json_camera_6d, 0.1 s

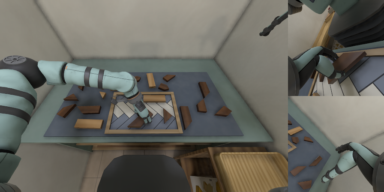R 381 -160 271, 0 59 81, 0 -81 59, 81, tips 13 -10 103, 20 89 104, 5 90 105. L -8 112 477, 2 57 82, -71 -57 42, 39, tips 12 -12 104, 20 -64 105, 5 -64 105. Base. Head 0 45. Camera 512, 0 -59 -81
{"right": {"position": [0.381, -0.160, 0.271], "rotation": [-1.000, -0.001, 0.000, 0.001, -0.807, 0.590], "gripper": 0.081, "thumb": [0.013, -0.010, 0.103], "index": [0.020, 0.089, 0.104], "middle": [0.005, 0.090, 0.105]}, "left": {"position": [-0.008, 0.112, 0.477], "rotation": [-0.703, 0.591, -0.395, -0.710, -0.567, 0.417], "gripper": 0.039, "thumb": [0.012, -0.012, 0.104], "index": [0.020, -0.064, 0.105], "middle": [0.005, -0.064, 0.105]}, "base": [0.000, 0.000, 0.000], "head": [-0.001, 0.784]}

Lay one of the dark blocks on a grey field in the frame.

{"right": {"position": [0.381, -0.160, 0.271], "rotation": [-1.000, -0.001, 0.000, 0.001, -0.807, 0.590], "gripper": 0.081, "thumb": [0.013, -0.010, 0.103], "index": [0.020, 0.089, 0.104], "middle": [0.006, 0.090, 0.105]}, "left": {"position": [-0.008, 0.119, 0.489], "rotation": [-0.703, 0.591, -0.396, -0.711, -0.566, 0.417], "gripper": 0.024, "thumb": [0.013, -0.035, 0.099], "index": [0.019, -0.052, 0.103], "middle": [0.005, -0.052, 0.102]}, "base": [0.000, 0.000, 0.000], "head": [-0.002, 0.783]}
